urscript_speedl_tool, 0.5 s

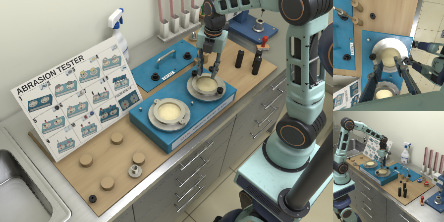R 168 827 902, 0 100 -1, 92 -1 -39, 40. Base. Camera 1002, 1 76 65, 100 -1 0

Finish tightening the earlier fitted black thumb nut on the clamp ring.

speedl(in_tool([-0.023, 0.046, -0.001, 0.00, 0.00, -1.81]), a=5)
rq_move(182)
set_base([0.000, 0.000, 0.000])
